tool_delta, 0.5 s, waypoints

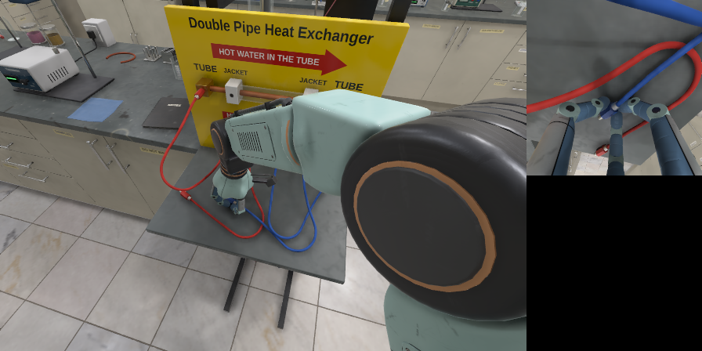R -84 525 364, -13 99 9, -50 2 -87, 12, tips 0 -16 146, 9 8 143, -10 10 144. Base. Head 14 49. Camera 1459, 0 75 66, 100 0 0

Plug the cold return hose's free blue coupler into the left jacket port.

R500500498500500500498t500526485i478485483m523482482 B500500500
